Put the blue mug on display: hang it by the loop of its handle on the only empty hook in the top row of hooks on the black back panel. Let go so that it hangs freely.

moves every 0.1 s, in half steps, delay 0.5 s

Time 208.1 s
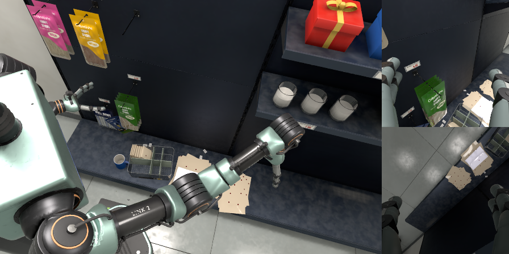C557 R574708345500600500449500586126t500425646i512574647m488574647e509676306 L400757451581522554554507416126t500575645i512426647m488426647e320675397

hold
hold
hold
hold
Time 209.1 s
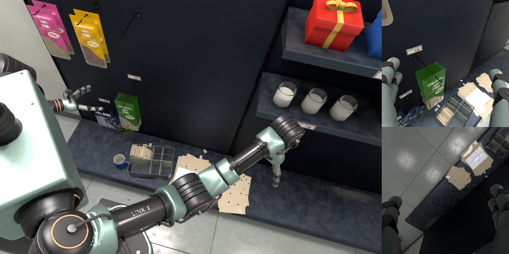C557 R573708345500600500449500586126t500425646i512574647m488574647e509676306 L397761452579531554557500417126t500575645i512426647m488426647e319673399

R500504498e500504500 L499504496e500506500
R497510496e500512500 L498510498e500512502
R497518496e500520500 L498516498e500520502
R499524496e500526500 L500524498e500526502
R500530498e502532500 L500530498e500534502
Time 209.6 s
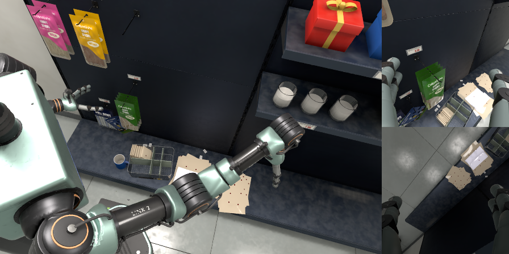C557 R574708345500600500449500586126t500425646i512574647m488574647e509676306 L397760452579531554556500417126t500575645i512426647m488426647e319673399

R500536498e502538500 L500536498e500538502
R500542498e500542500 L500540498e500544498
R497548496e500544498 L500546498e501550494
R497550496e498546498 L499550496e503554490
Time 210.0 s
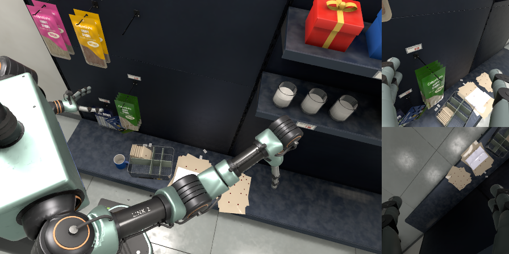C557 R573712345500600500449500586126t500425646i512574647m488574647e509680306 L397764452579531554556500417126t500575645i512426647m488426647e319677399

R499544496e500542500 L500546498e501550494
R499540496e500540500 L500540498e500542500
R499542496e500542500 L498542498e500542500
R500540498e500540500 L498540498e500542500
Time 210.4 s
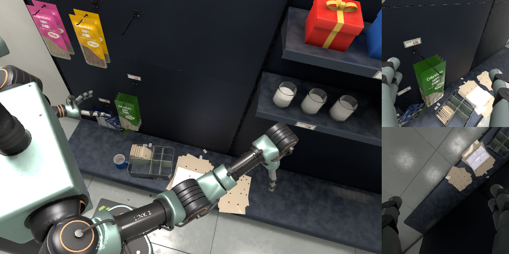C557 R573722345500600500449500586126t500425646i512574647m488574647e509689306 L397774452579531554556500417126t500575645i512426647m488426647e319686398

R500540498e500540500 L500540498e500542500
R498540498e500542500 L500540498e500542500
R497540496e500542500 L500538498e500540502
R499536496e500538500 L500536498e498538502
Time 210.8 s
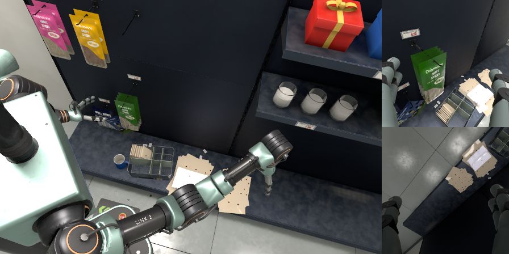C557 R574732345500600500449500586126t500425646i512574647m488574647e509698306 L397784452579531554556500417126t500575645i512426647m488426647e320696398

R499538496e502538500 L499538496e500540500
R500538498e500540500 L499538496e500540500
R500542498e500542500 L498542498e500544500
R500540498e500542500 L500540498e500542502
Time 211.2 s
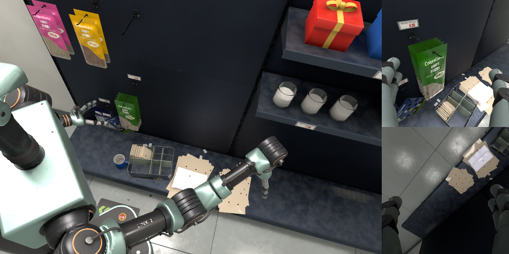C557 R573741345500600500449500586126t500425646i512574647m488574647e509708306 L397793452579531554556500417126t500575645i512426647m488426647e320706398

R498544498e500544500 L500542498e500544500
R498540498e500542500 L500540498e500542500
R497540496e500542500 L500538498e500542502
R499540496e500540500 L500540498e500542500
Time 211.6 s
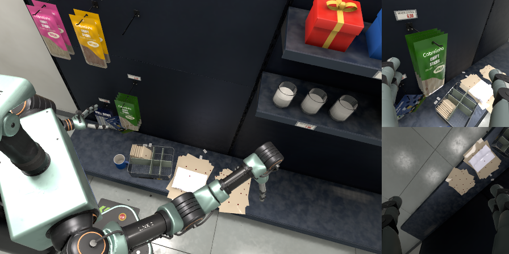C557 R574750345500600500449500586126t500425646i512574647m488574647e509716306 L397802452579531554556500417126t500575645i512426647m488426647e320714398

R499542496e500542500 L498542498e500544500
R500538498e502540500 L498538498e500540502
R500540498e500540500 L500540498e500542500
R500540498e500540500 L500540498e500542500
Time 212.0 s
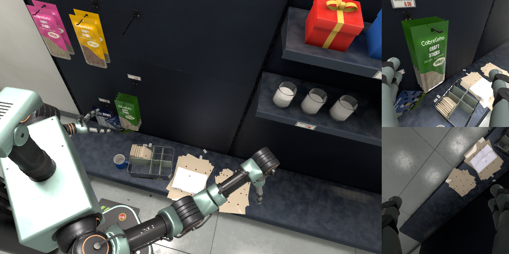C557 R573759345500600500449500586126t500425646i512574647m488574647e509726306 L397811452579531554556500417126t500575645i512426647m488426647e320724398

R498542498e500542500 L500540498e500544500
R500538498e500540500 L500538498e500540502
R499542496e500542500 L500540498e500544500
R499538496e500540500 L500538498e500540502
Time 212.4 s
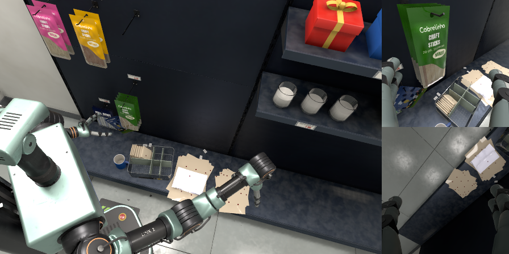C557 R574768345500600500449500586126t500425646i512574647m488574647e509735306 L397820452579531554556500417126t500575645i512426647m488426647e320733398

R498538498e500542500 L500538498e500540502
R498542498e500542500 L500542498e500544500
R500542498e500542500 L500542498e500544500
R500542498e500542500 L500540500e500542500
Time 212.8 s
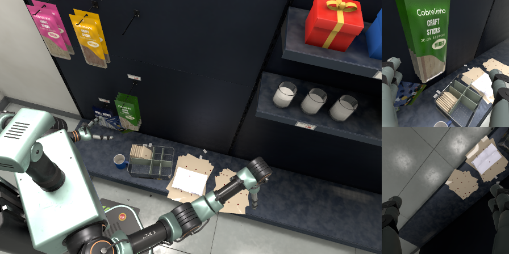C557 R574777345500600500449500586126t500425646i512574647m488574647e509744306 L397829452579531554556500417126t500575645i512426647m488426647e320742398

R500540498e500542500 L500540498e500542500
R500540498e500542500 L500540498e500542500
R500540498e500542500 L498540498e500542500
R500542498e500542500 L498540498e500542500
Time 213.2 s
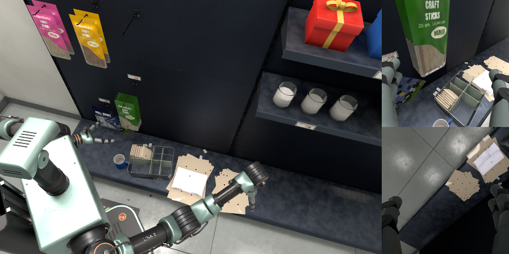C557 R573786345500600500449500586126t500425646i512574647m488574647e509753306 L397839452579531554556500417126t500575645i512426647m488426647e320751398

R498540498e500542500 L500540498e500542500
R497538496e500542500 L500538498e500540502
R500534498e502540500 L500534500e499536504
R500528498e502536502 L500528500e497528510
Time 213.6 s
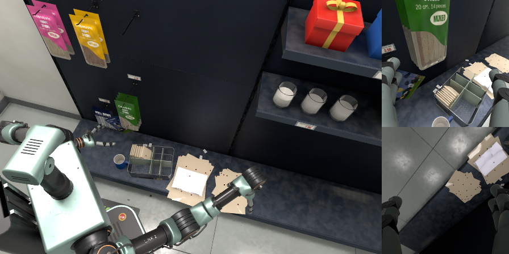C557 R574795345500600500449500586126t500425646i512574647m488574647e509762306 L397848452579531554556500417126t500575645i512426647m488426647e320760398

R500522498e502528502 L500522498e499522508
R500516498e502518500 L500514498e499516504
R500508498 L500508498e500510498
hold
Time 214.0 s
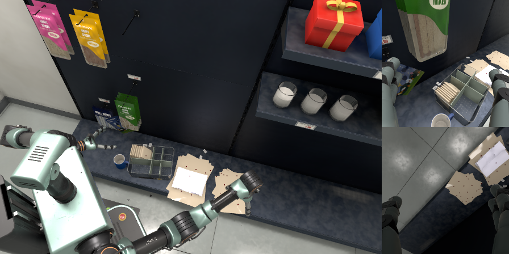C557 R573804345500600500449500586126t500425646i512574647m488574647e509771306 L397856452579531554557500418126t500575645i512426647m488426647e319769398

hold
hold
R500504498 L500502498
R500510498e500512500 L500510498e500512500
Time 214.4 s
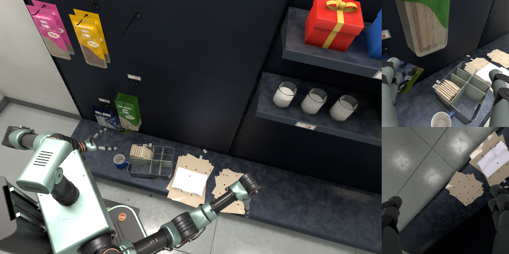C557 R574808345500600500449500586126t500425646i512574647m488574647e509776306 L397860452579531554556500417126t500575645i512426647m488426647e319772399

R497520496e500522500 L500518498e500522502
R498528498e500532500 L500526500e500528502
R500536498e500536500 L500536500e500538500
R500544498e500542500 L500546498e501548496
R500552498e500546498 L500552498e503556490
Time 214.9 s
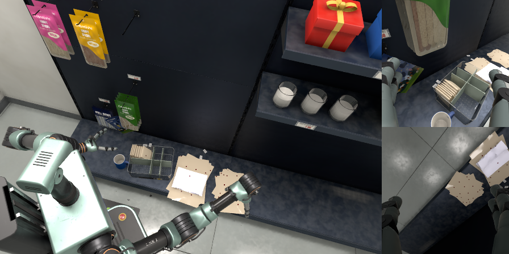C557 R574808345500600500449500586126t500425646i512574647m488574647e509776306 L397861451579531554556500417126t500575645i512426647m488426647e319774399

R500550498e498546498 L498548498e503552492
R500542498e500542500 L498540498e502544498
R500540498e500542500 L500540498e500542500
R500540498e500542500 L500542500e500544500
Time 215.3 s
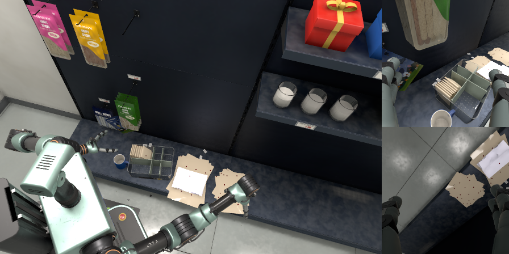C557 R573816344500600500449500586126t500425646i512574647m488574647e509785306 L397868452579531554556500417126t500575645i512426647m488426647e319782399

R500538498e500542500 L500538500e500540502
R500538498e500540500 L500538498e500540500
R498540498e500542500 L500538498e500540500
R498538498e500540500 L500536500e500540502
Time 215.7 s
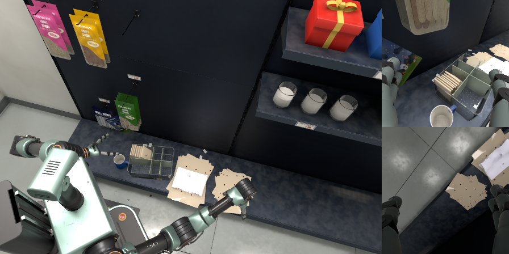C557 R573826344500600500449500586126t500425646i512574647m488574647e509794306 L397878451579531554556500417126t500575645i512426647m488426647e320792397

R500540498e500540500 L500540500e500542500
R500540498e500540500 L500540498e500542500
R500540498e500542500 L500540498e500542498
R500538498e500540500 L500538498e500540502
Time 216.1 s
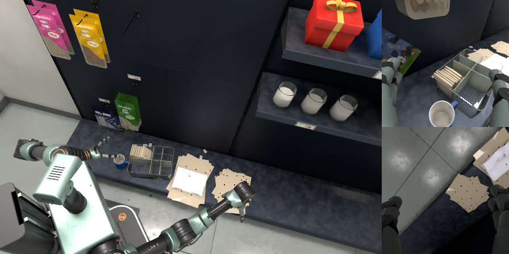C557 R574835344500600500449500586126t500425646i512574647m488574647e509803306 L397887451579531554556500417126t500575645i512426647m488426647e320801398

R500540498e500542500 L500540500e500542500
R500540500e500540500 L500538500e500540500
R500540500e500540500 L498538498e500540500
R498538498e500540500 L498538498e500538502
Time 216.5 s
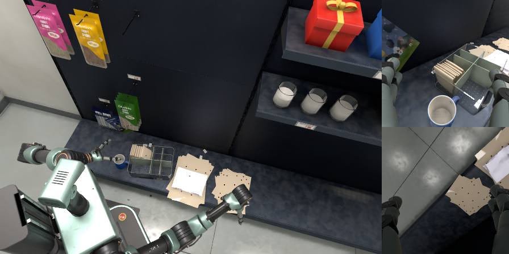C557 R573844344500600500449500586126t500425646i512574647m488574647e509812306 L397896452579531554556500417126t500575645i512426647m488426647e320810398

R498538498e500542500 L500538500e500540502
R500538498e500540500 L500538500e500540502
R500538498e500540500 L500538498e500542500
R500540498e500542500 L500540498e500542500
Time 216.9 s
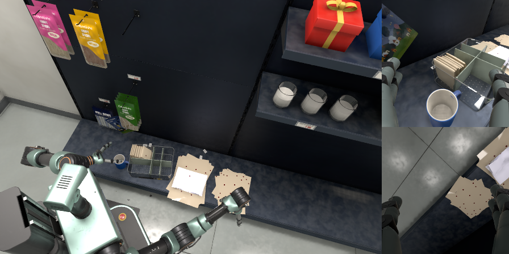C557 R574853345500600500449500586126t500425646i512574647m488574647e509820306 L397905452579531554556500417126t500575645i512426647m488426647e320819398

R500536498e502540500 L500534500e499536504
R500528498e502536502 L500528500e497528510
R500520498e502526502 L500520498e497520508
R500510500e502514500 L500510500e499512504
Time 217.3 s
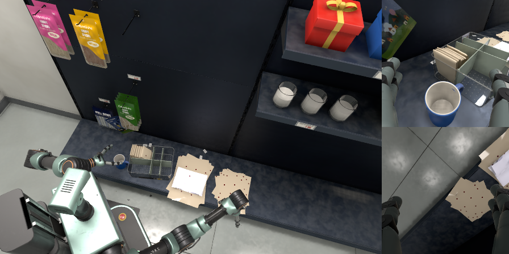C557 R573861344500600500449500586126t500425646i512574647m488574647e509830306 L397914452579531554556500417126t500575645i512426647m488426647e320827398

hold
hold
hold
L500500498
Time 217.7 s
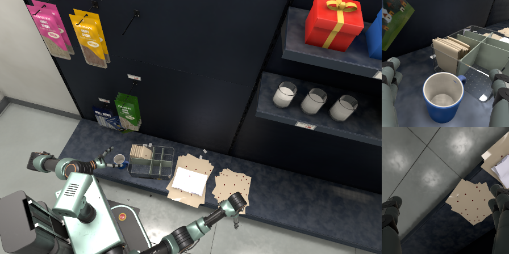C557 R573869344500600500449500586126t500425646i512574647m488574647e509837306 L397921452579531554556500417126t500575645i512426647m488426647e319834399

hold
L500504500t500492500i500509500m500509500
L500514502t500488500i500512500m500512500
L500530502t500489500i500511500m500511500
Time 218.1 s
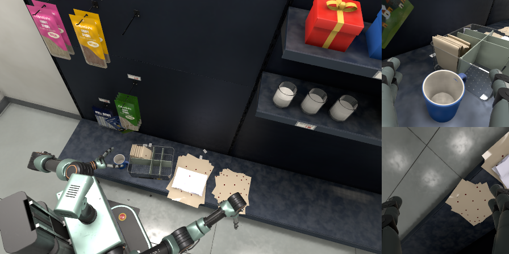C557 R574870345500600500449500586126t500425646i512574647m488574647e509837306 L397922452579531554556500417126t500575645i512426647m488426647e319834399

L500546502500498500500t500491499i500511499m500511499
L502558502t500493500i500504500m500504500
L502564502i500504500m500504500
L502562502t500501501i500503501m500503501
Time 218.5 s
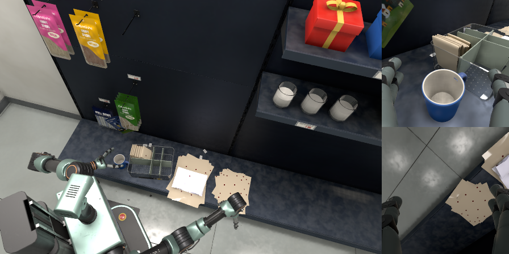C557 R573870345500600500449500586126t500425646i512574647m488574647e509837306 L397924452579531554556500417118t500569646i512433647m488433647e320836398

L505554503t500489502i500514501m500514501
L505542503t500498500i500501500m500501500
L502534502t500488500i500508500m500508500
L502520500t500504498i500494499m500494499
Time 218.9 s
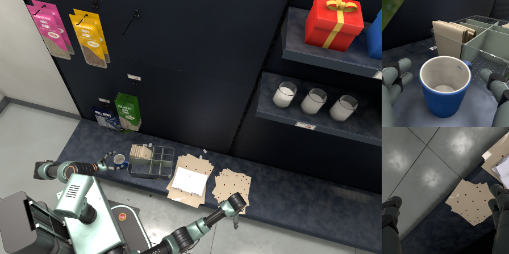C557 R573870345500600500449500586126t500425646i512574647m488574647e509837306 L397935452578530554557500418100t500559646i512442647m488442647e325849390

Lt500504499
hold
hold
hold
